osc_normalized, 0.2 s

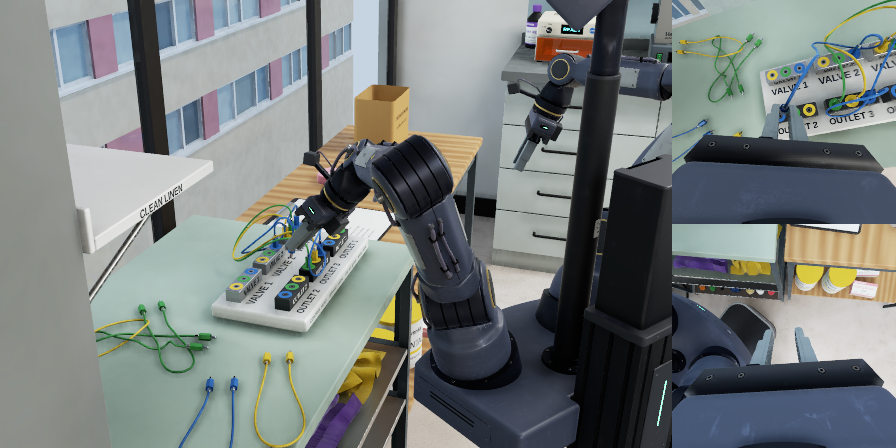R 331 -238 212, 26 27 -93, 71 -71 0, 30. L 362 332 160, 51 37 -78, 35 -91 -21, 12. Base. Camera -786 1046 788, 75 -53 -40, -58 -82 -1

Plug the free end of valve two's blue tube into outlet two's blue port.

[-0.003, 0.002, 0.001, 0.000, 0.000, 0.000, 0.45, -0.113, 0.013, -0.167, -0.177, -0.120, 0.166, 1.00, 0.000, 0.000, 0.000]
